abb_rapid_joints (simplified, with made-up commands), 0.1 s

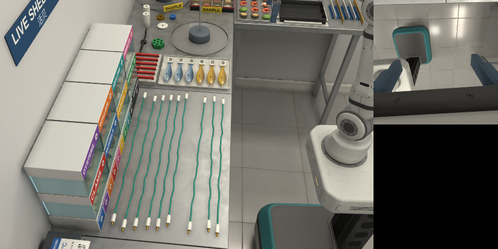R joints 48 5 85 0 91 -48, 350 -327 463, 0 0 -100, 0 -100 0, 110. Torso joints 538. Base. Camera 623 914 1181, 1 -68 -73, -100 -3 1
MoveAbsJ [48.3,4.5,84.9,0.0,90.6,-48.3], v10, fine, tool0;
g_MoveTo 110.0;
Set_torso [537.6];
Set_base [0.0,0.0,0.0];

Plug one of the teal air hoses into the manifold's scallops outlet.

MoveAbsJ [48.2,4.6,84.8,0.0,90.6,-48.2], v150, fine, tool0;
Set_base [32.3,-0.7,-0.7];
